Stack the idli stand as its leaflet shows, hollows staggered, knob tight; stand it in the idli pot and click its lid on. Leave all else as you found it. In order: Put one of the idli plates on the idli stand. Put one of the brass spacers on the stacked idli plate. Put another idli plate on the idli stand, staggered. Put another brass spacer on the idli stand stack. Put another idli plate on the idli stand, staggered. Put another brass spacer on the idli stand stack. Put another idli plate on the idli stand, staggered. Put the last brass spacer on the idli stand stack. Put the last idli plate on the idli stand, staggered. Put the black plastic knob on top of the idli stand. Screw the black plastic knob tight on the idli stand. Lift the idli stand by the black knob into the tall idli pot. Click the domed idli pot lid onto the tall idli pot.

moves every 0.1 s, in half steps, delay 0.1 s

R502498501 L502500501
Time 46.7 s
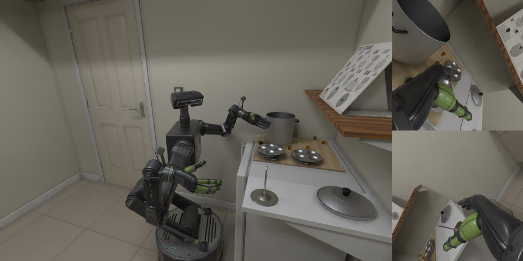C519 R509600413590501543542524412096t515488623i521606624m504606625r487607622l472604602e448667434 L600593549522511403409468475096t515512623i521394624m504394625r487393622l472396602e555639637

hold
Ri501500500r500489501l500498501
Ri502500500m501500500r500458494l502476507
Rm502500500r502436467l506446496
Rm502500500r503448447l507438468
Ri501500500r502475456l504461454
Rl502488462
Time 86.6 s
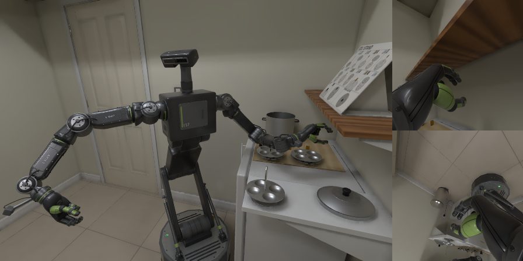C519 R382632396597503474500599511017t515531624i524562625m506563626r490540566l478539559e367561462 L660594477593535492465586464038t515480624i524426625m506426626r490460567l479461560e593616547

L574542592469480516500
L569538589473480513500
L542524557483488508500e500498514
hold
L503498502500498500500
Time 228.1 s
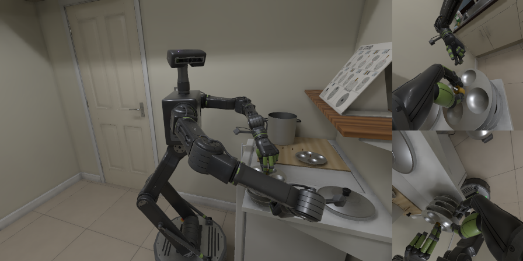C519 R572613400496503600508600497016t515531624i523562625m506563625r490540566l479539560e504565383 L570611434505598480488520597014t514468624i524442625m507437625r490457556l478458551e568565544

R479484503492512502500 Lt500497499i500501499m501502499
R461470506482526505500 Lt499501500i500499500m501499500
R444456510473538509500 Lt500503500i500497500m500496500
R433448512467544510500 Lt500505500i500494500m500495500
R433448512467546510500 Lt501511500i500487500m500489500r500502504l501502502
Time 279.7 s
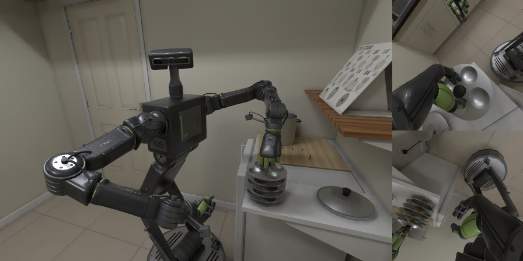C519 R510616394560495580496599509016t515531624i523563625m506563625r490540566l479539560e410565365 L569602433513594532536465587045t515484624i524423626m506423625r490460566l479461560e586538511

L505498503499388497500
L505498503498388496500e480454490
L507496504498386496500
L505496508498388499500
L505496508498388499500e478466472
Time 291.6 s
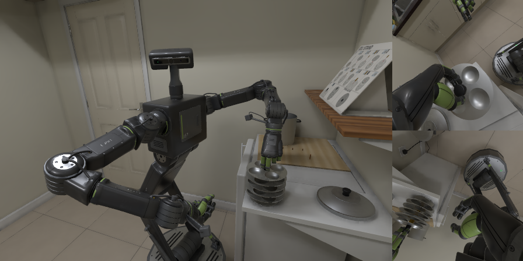C519 R510616394560495580496599509016t515531624i523563625m506563625r490540566l479539560e410565365 L570602433517594529547466582028t514475624i524432625m506432625r490457556l478459551e587538512

L492500509503604502500
L492500509503606502500e497520467
L494500510503606502500e494512465
L496498510502606501500e494514465
L496498510503604499500e493510470
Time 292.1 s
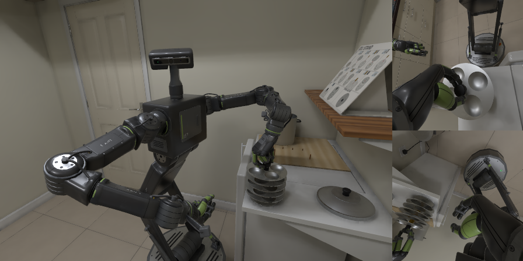C519 R510616394560495580496599509016t515531624i523563625m506563625r490540566l479539560e410565365 L569602434534594501594466507028t516475624i524432625m506433625r490457556l478459551e587545505

L499498509503604499500e492504471
L502498508504604500500e493506474
L502498508504606500500
L503498507503602499500e495502485
L503498507503584499500
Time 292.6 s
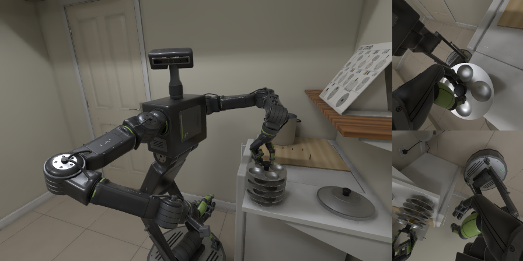C519 R510616394560495580496599509016t515531624i523563625m506563625r490540566l479539560e410565365 L569602434520594472558466426028t517475624i524432625m506433625r490457556l478459551e585547499

L502498504501560498500t498478493
L501498503501534498500
hold
hold
Lt499483495i499508498m500507498
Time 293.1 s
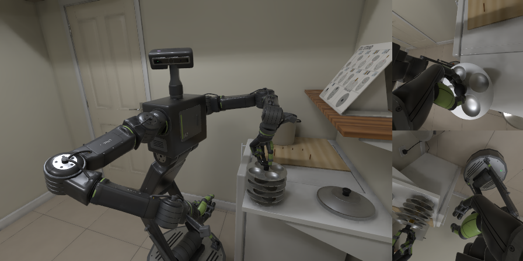C519 R510616394560495580496599509016t515531624i523563625m506563625r490540566l479539560e410565365 L569602434509594467526466410028t516474624i524431625m506432625r490457556l478459551e585547498

Lt499494499i500503500m500503500
Lt500501500i500499500m500499500
Lt500503500i500497500m500497500
Lt500505500i500495500m500495500
Lt499509500i499491500m500491500r500500503l500501502
Lt499506500m500494500r500501504l501502506
Li499498500r500502507
Li500501500r500501504l500501502
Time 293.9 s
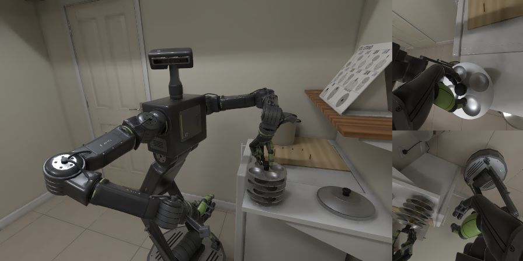C519 R510616394560495580496599509016t515531624i523563625m506563625r490540566l479539560e410565365 L569602434509594467526466410045t516483625i524422625m506423626r490458558l478460554e585547497

Lt499500500r500499503l500500502
L500498504500496500500r500500502l500500502
L499498502504476500500r500500502e495494492
L497498501508452503500
L495498497510424506500r500500502l500500501
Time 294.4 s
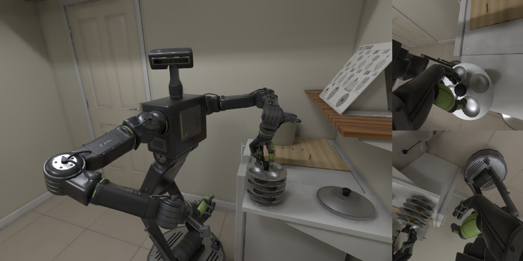C519 R510616394560495580496599509016t515531624i523563625m506563625r490540566l479539560e410565365 L569602434511594468529466411046t515483624i524423625m506423626r490459564l478461558e584547497

L495498497512402510500e500512493
L499500497512392515500r500501501
L503500499508392517500e512512526
L501500503504392519500l501500500
L501498503500390519500e520510565
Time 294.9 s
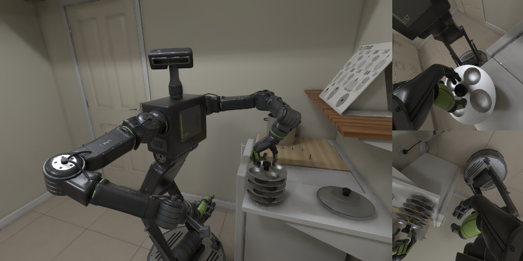C519 R510616394560495580496599509016t515531624i523563625m506563625r490540566l479539560e410565365 L569602433516599495593483468045t515483624i524423625m506423626r490460566l478461559e585550498

L501498503495390518500
L502498504491392514500e516504598
L500500504491394506500
L498498503494398501500e500466583
L498496503496410500500e492444561
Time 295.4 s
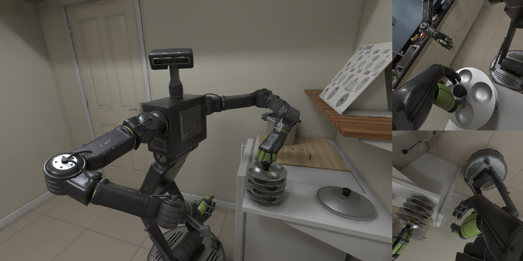C519 R510616394560495580496600509016t515531624i523563625m506563625r490540566l479539560e410565365 L570602434501600501577498564045t515483624i524423625m506423626r490460566l479461559e590551521

L498496503497422498500
L498498503497428498500
L499496502497436498500e484444506
L499496502498444499500
L499496502497462501500
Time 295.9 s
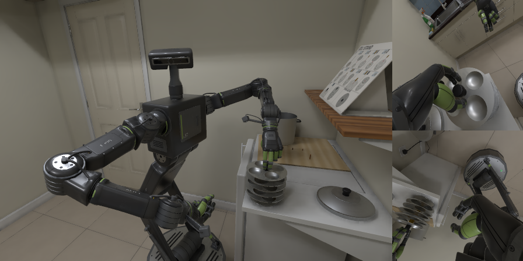C519 R510616394560495580496599509016t515531624i523563625m506563625r490540566l479539560e410565365 L569602434501600500514500599045t515483624i524423625m506423626r490460566l479461559e587536530

hold
hold
hold
hold
L502496504502500501500t500496500i500504500m500504500
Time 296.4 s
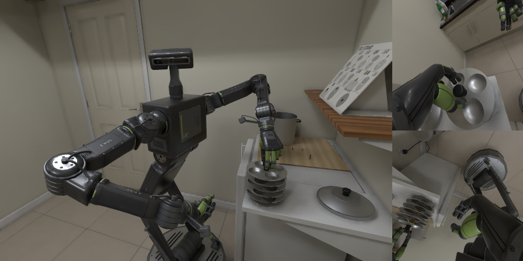C519 R510616394560495580496599509016t515531624i523563625m506563625r490540566l479539560e410565365 L569602434500600499498501600045t515483624i524423625m506423626r490460566l479461559e585533530

L504496505t500495500i500505500m500505500
L504496505t500495500i500505500m500505500
Lt500495500i500505500m500505500
Lt500496500i500505500m500505500
L501498503501502498500t500496500i500505500m500505500
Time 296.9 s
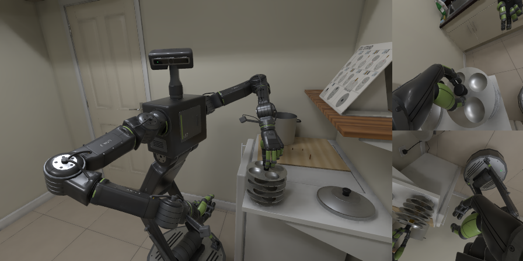C519 R510616394560495580496599509016t515531624i523563625m506563625r490540566l479539560e410565365 L570602434500600500498500600033t515477625i524430625m506430626r490460566l479461559e586533530

L499498502500514500500t500496500i500505500m500506500
L498500503502528501500t500495500i499500500m500500499
L498502506502546501500t500494498i499503499m500503498
L498502506502560501500t501482495i499509498m500509497r500500498l500500498
L498502503501566503500t502473490i499516495m499515494r500500497
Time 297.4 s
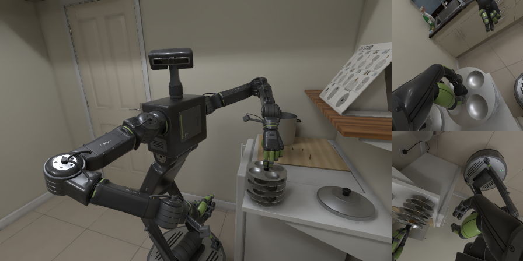C519 R510616394560495580496599509016t515531624i523563625m506563625r490540566l479539560e410565365 L570602434500600501518499598028t516474625i523431626m506431625r490460566l479461559e587537530

L498502503501568503500t502471489i498517495m499516494l501500497
L498502503501568503500t502470489m499516494r500500497e508538465
L498502503501568503500r500500497l501499498
L498502503500570500500l500500498
L500502504500568500500r500500497l500500498e499518442
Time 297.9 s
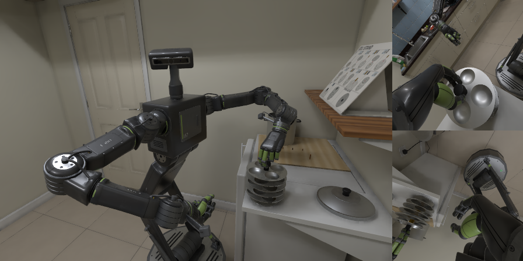C519 R510616394560495580496599509016t515531624i523563625m506563625r490540566l479539560e410565365 L570602434500600501576500565025t516473624i523434625m505433625r490460561l479460555e590548523

L500502504502568501500
L498502503502568501500r500499497l500499498
L500502504502568501500
L500502504502568501500e485502431
L500500504503568499500r500499498l500499498
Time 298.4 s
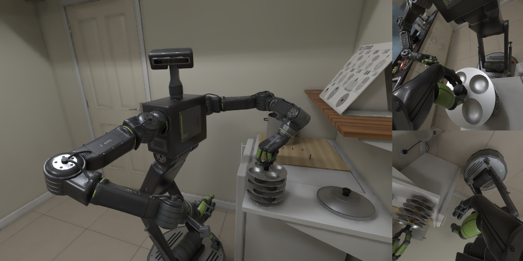C519 R510616394560495580496599509016t515531624i523563625m506563625r490540566l479539560e410565365 L570602434499600500600501506024t516473624i523434625m505434625r490459558l479460553e588553507

L500500504503566499500
L500500504503566499500
L501500503503568499500t501470489r499498499e474494443
L500498504502568501500
L500498504503566499500e473480452
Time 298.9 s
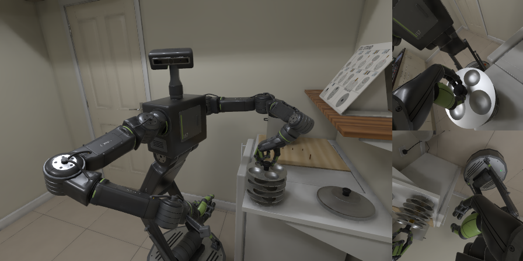C519 R510616394560495580496599509016t515531624i523563625m506563625r490540566l479539560e410565365 L570602434500600500584501446024t516473624i523434625m505434625r490458556l478459551e583552492

L501498503503554499500
L500498504501540498500t499470489e483478475
L501498506500520500500
hold
hold
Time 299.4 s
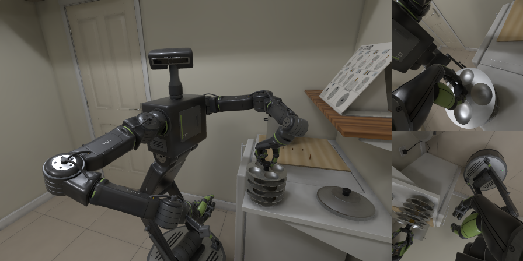C519 R510616394560495580496599509016t515531624i523563625m506563625r490540566l479539560e410565365 L570602434500600500560501420024t516473624i523434625m505434625r490457556l478459551e579548484

hold
Lt499485496i499508498m501508497
Lt501500500i500500501m500501500
Lt500502500i500498500m500498500
Lt500504500i500496500m500496500
Lt499510499i500490499m500490499r500501502l500501501
Lt499510500m501489500r501503503l501503503
L499498502t499506500i500494500m501494500r500501505l501502505
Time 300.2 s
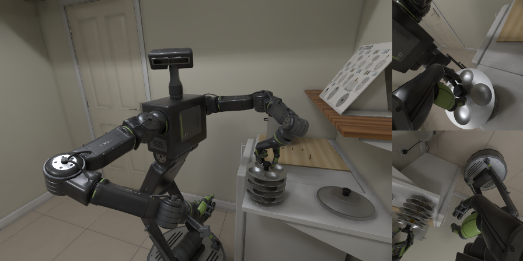C519 R510616394560495580496599509016t515531624i523563625m506563625r490540566l479539560e410565365 L570602434500600501560501420039t516480624i524427625m505427625r490458557l478459551e579548484

Lt499501500r500501503
L498498503500490500500m501501500r500499505
L498498503498470499500r500501505l500499503
L500498504498444499500r500501505e514498526
L500496504498420499500l500500502
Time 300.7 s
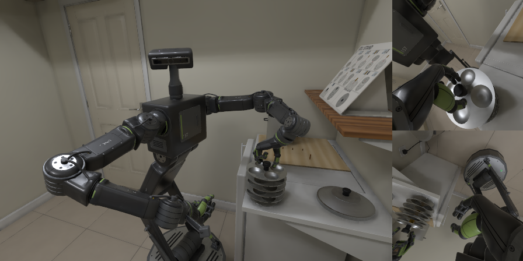C519 R510616394560495580496599509016t515531624i523563625m506563625r490540566l479539560e410565365 L570602434500600501572500430046t515484624i524423626m506423625r490459564l478460557e579548486

L500496504498406496500l500500501
L500498504498402496500l500500501e530498576
L498498503498400499500l501500501
L498498503497400501500e521486589
L498500503497400498500
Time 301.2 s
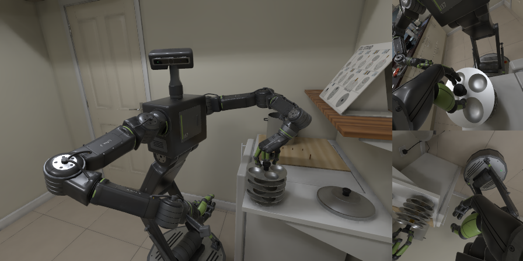C519 R510616394560495580496599509016t515531624i523563625m506563625r490540566l479539560e410565365 L570602434501600502600499502046t515484624i524423626m506423625r490460566l478460559e587547503

L498498503497400498500e506472587
L498498503497400498500
L499498502497400498500e490448565
L499496502497410498500
L498496503497424498500
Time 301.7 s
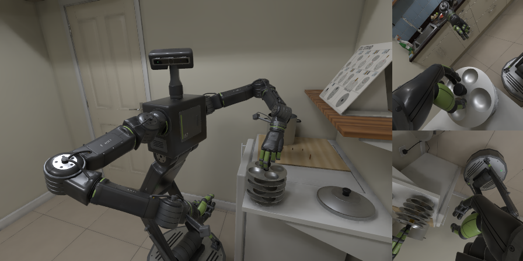C519 R510616394560495580496599509016t515531624i523563625m506563625r490540566l479539560e410565365 L570602434500600502557498582046t515484624i524423626m506423625r490460566l479460559e587538525

L498496503498432499500e463410495
L501496503499438497500e452400474
L501496503499444497500e455420469
L499496502498458499500
L501496503497478501500
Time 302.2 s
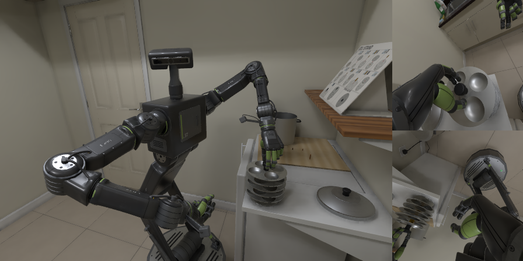C519 R510616394560495580496599509016t515531624i523563625m506563625r490540566l479539560e410565365 L570602434500600501494499600046t515484624i524423626m506423625r490460566l479460559e578516523

hold
hold
hold
L497500501t500495501i500505500m500505500e508512503
L496502500e511516502
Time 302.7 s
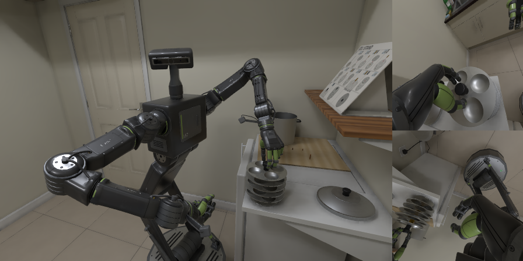C519 R510616394560495580496599509016t515531624i523563625m506563625r490540566l479539560e410565365 L570602434500600500489500599046t515484624i524423626m506423625r490460566l479460559e575512522

Lt500495500i500506500m500505500e506510502
Lt500495500i500506500m500505500
Lt500495500i500506500m500505500
L498498503500502500500t500495500i500506500m500505500
L498498503500512500500t500495500i500501500m500506500e515522510
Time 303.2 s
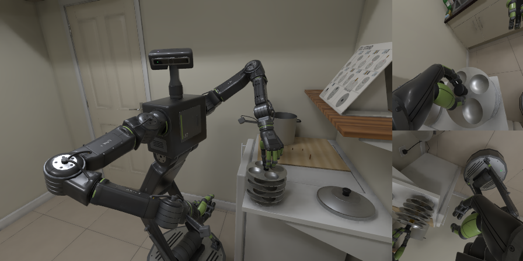C519 R510616394560495580496599509016t515531624i523563625m506563625r490540566l479539560e410565365 L570602434500600500489500599029t515476625i524432626m506431626r490460566l479460559e577514522

L498500503500524500500t500494499i500504499m500503499e533552523
L498504503502540501500t501482495i499509497m500508497r500500497l500500498e541576528
L500506504501552503500t502471489i498515495m500512494
L498504503501558503500t502469488i498516495m500514494r500500497l500500497
L496504502502560501500t500470488r500500497
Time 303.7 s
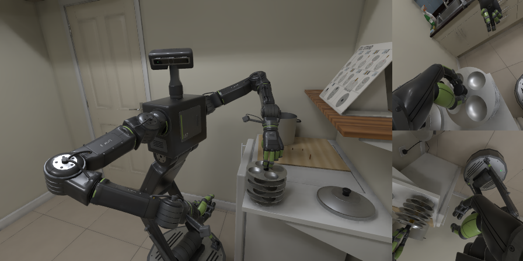C519 R510616394560495580496599509016t515531624i523563625m506563625r490540566l479539560e410565365 L570602434500600501521499598025t517473624i524433625m506433625r490460564l479460557e584529528

L496504502501560503500r500500497l501499498
L496504502501558503500t499471489r500500497l501499498
L495504504501548503500r500500497l501499498e507530474
L495504504500536500500
L495504504500520500500r500499497l500500498
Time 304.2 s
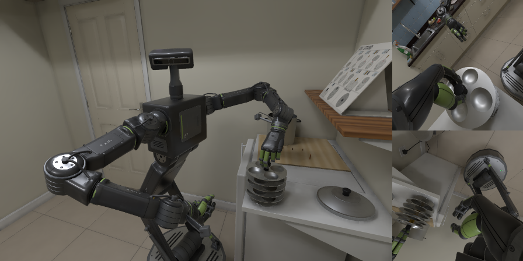C519 R510616394560495580496599509016t515531624i523563625m506563625r490540566l479539560e410565365 L570602434500600500565500576024t518473624i524434625m506434625r490460560l479459554e589543525

hold
Lt498470489m500513495l500500498
hold
L495504504503504499500r500499499l500499499
L496504502503514499500
L498504503502528501500
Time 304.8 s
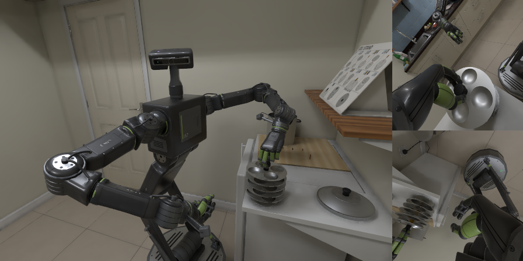C519 R510616394560495580496599509016t515531624i523563625m506563625r490540566l479539560e410565365 L570602434500600500569500573024t518473624i524434625m506434625r490459557l479459552e589544523

L498504503502544501500t497470489r499499499
L498502503502556501500
L498502503502562501500e496514443
L498502503502562501500
L498502503502552501500
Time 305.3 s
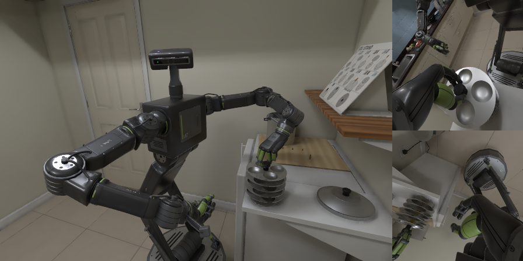C519 R510616394560495580496599509016t515531624i523563625m506563625r490540566l479539560e410565365 L570602433500600500592500539024t518473624i524433625m506434625r490458556l478458551e589548514

L500502504500538500500t494471489m500512495r500499500
L500502504501522498500
hold
Lt492471489
hold
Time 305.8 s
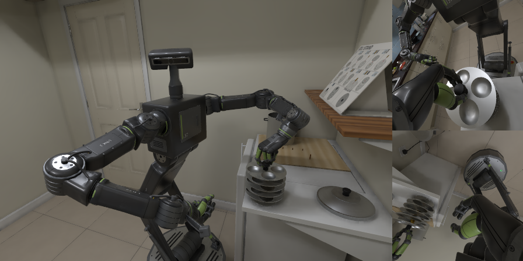C519 R510616394560495580496599509016t515531624i523563625m506563625r490540566l479539560e410565365 L570602434500600500599500512024t520473624i524433625m506435625r490457556l478458551e588550506

L501502503500504500500
L501502503500514500500t491471488
L501502503501526498500e492496471
L499502502503542499500
L499500502502552501500t490471489
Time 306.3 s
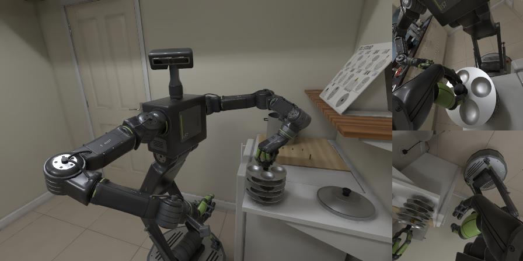C519 R510616394560495580496600509016t515531624i523563625m506563625r490540566l479539560e410565365 L570602434500600500600500499024t520473624i524433625m506434625r490457556l478458551e587550504

L499500502502548501500
L501500503501536498500
L500500504501520498500
hold
Lt491471488i498515495
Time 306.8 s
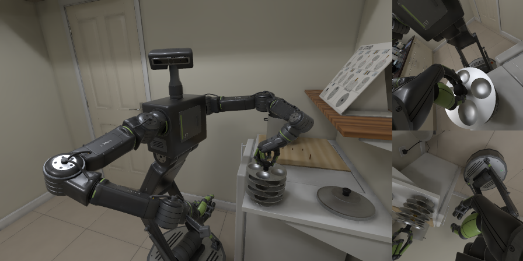C519 R510616394560495580496599509016t515531624i523563625m506563625r490540566l479539560e410565365 L570602434500600501595500469025t517473624i524434625m506434625r490457556l478458551e584551495

hold
L499498502
L499492502
L499486502
L499480502t497472490m500515495e496484495
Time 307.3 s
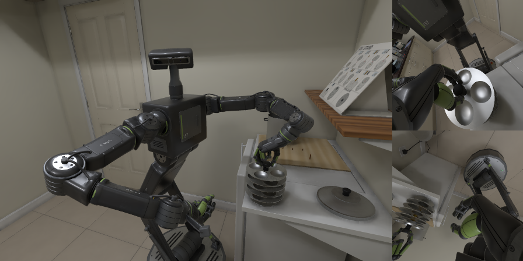C519 R510616394560495580496599509016t515531624i523563625m506563625r490540566l479539560e410565365 L570602434500600501595500469024t510472623i525435625m506432625r490457556l478458551e584551495

L499472502t504473490i497512496m499517493
L498460503t510474492i498509497
L498452503t513475492m498519492
L498444503t513474492i498510497
L498450503
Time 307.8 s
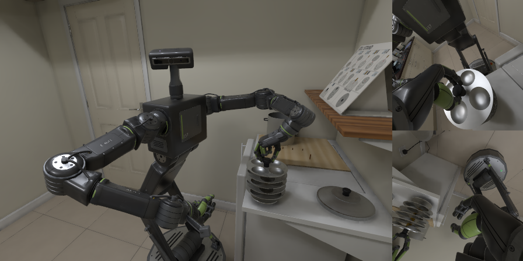C519 R510616394560495580496599509016t515531624i523563625m506563625r490540566l479539560e410565365 L570597434500600501595500468022t505471623i525437625m506430626r490457556l478458551e584547495

L498468503t510473490
hold
Li497513495
hold
hold
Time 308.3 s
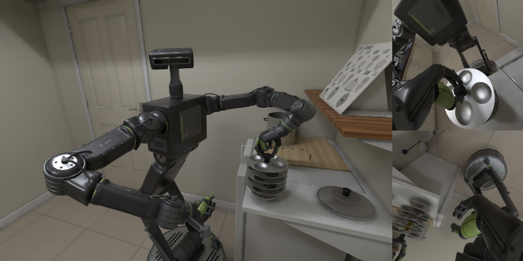C519 R510616394560495580496599509016t515531624i523563625m506563625r490540566l479539560e410565365 L570592434500600501595500468024t512472624i524435625m506432626r490457556l478458551e583545495

hold
hold
hold
Lt506472489
hold
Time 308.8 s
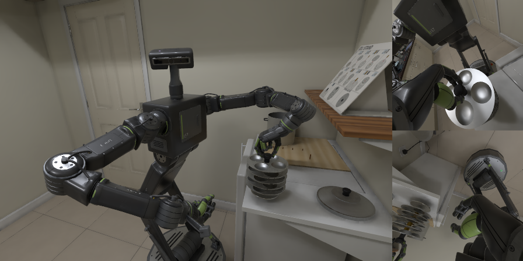C519 R510616394560495580496599509016t515531624i523563625m506563625r490540566l479539560e410565365 L570592434500600501595500468024t513472624i524435625m506432626r490457556l478458551e583545495

hold
hold
hold
hold
L501482513500494500500
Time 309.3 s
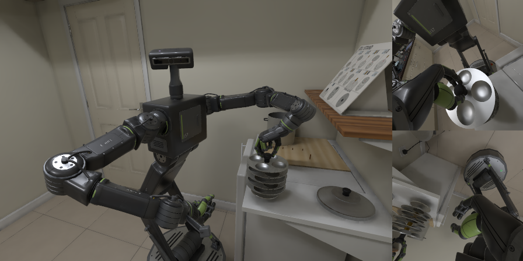C519 R510616394560495580496599509016t515531624i523563625m506563625r490540566l479539560e410565365 L570592434500600501595500468024t514472624i524435625m506433626r490457556l478458551e583545495

L505476522500486500500
L511468535498478499500e513486544
L514464545498472499500e514482556
L518458554498466499500e513480572
L521454561499460502500e511480583
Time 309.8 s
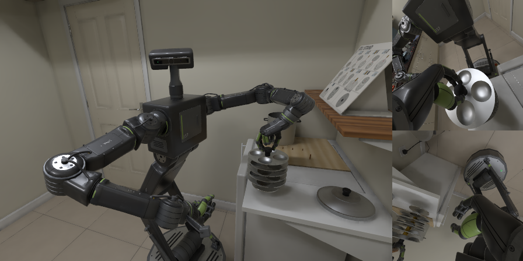C519 R510616394560495580496599509016t515531624i523563625m506563625r490540566l479539560e410565365 L572587440501600501599500483024t514472624i524435625m505433626r490457556l478458551e586543505

L525452568499456502500e508482592
L529450570500454500500e501484595
L530450571500452500500e494488596
L529452573500450500500e488490597
L528454575500452500500e483494594
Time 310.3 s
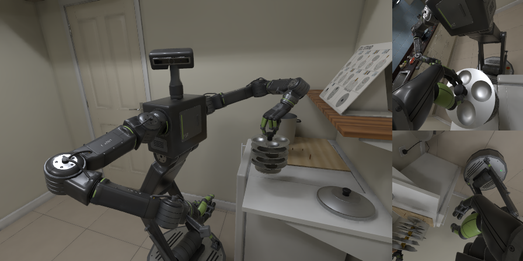C519 R510616394560495580496599509016t515531624i523563625m506563625r490540566l479539560e410565365 L581576459500600500596500529024t515472624i524434625m505433626r490457556l478458551e587539531

L529454573500452500500e478496588
L532456573500452500500e474500583
L532456573501452498500e472506577
L532458573501452498500e469504571
L532460573500452500500t505472490i497515495m500516492e467506567
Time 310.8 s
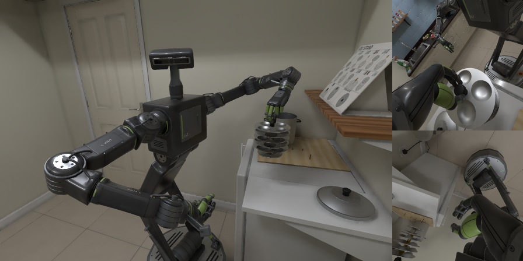C519 R510616394560495580496600509016t515531624i523563625m506563625r490540566l479539560e410565365 L590566480499600500573500568024t515472624i524434625m505433626r490457556l478458551e581539555

L532460573500452500500
L532460573501454498500
L532460573501454498500
L534462574501452498500
R497498501501500498500 L534464574501452498500t502471489m500514493
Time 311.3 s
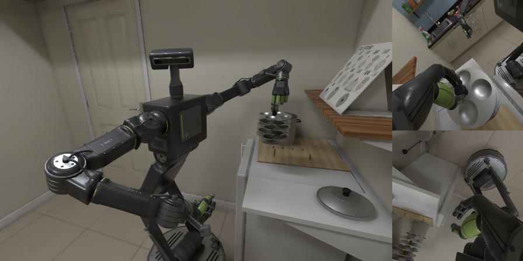C519 R510616395560495580496600509016t515531624i523563625m506563625r490540566l479539560e410565365 L600558500499600500536501593024t517473624i524434625m505434625r490457556l478458551e572543572

L534464574503452499500
L535464572502452501500
L533464571501452498500
L533466571501452498500
L535466572501452498500
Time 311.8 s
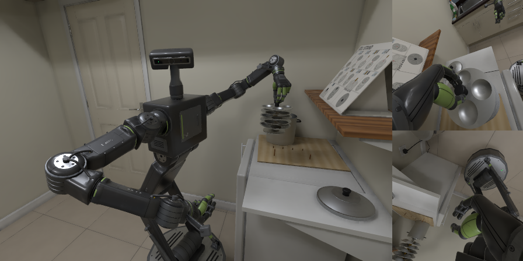C519 R511616395560494580497599510016t515531624i523563625m506563625r490540566l479539560e410565365 L611552520498600499491501600024t517473624i523434625m505434625r490457556l478458551e566548580

L535468572501454498500t501471489
L535470572501454498500
L535472572503452499500
L535472572504452498500
L535472572502452497500
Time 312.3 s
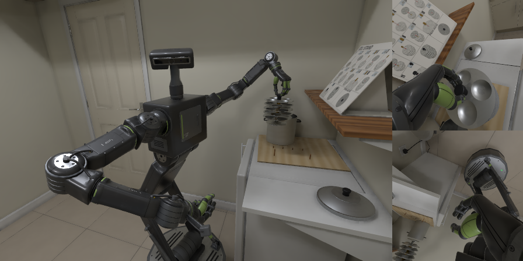C519 R511616395560494580497599510016t515531624i523563625m506563625r490540566l479539560e410565365 L621547541498600498448500585024t516473624i523434625m505434625r490457556l478458551e563550583

L536472570502454497500
L538474571503454499500
L538476571503452499500e502480494
L536478570504452498500e500478496
L538478571505452496500
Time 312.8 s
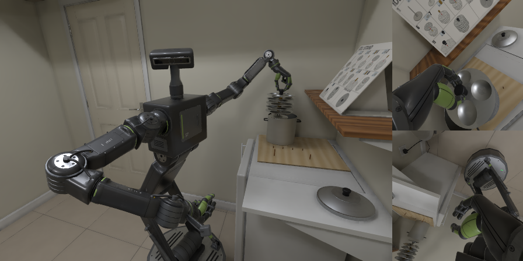C519 R511616395560494580497599510016t515531624i523563625m506563625r490540566l479539560e410565365 L633544562498600497415500553024t516473624i523434625m505434625r490457556l478458551e563549583

L539482570504452498500
L538484567504454498500
L534484562504458498500t501471489
L531486555504464498500
L525486542504470498500
